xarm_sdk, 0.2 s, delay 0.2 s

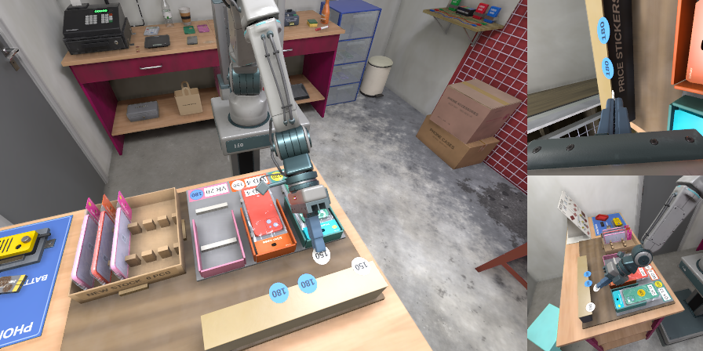R 684 10 116, 81 2 -59, -59 -2 -81, 0. Base. Camera 899 -164 595, -67 18 -73, 26 96 -1
arm.set_servo_cartesian([684.3, 9.5, 116.1, -126.1, 0.0, -88.5])
arm.set_gripper_position(1)
base.move(0.0, 0.0, 0.0)

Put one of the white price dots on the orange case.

arm.set_servo_cartesian([594.5, -30.8, 114.5, -142.2, 0.1, -88.4])
arm.set_gripper_position(0)
